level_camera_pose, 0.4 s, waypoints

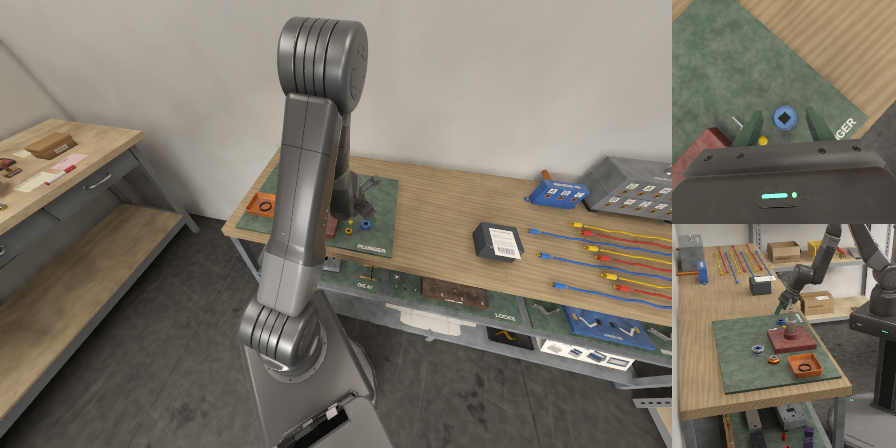R 117 626 558, 41 87 27, 56 -1 -83, 62. Base. Camera 708, 0 77 63, 100 0 0
R529656390541587527556499417062 B500500500

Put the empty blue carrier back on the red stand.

R529670390541587528556500417062
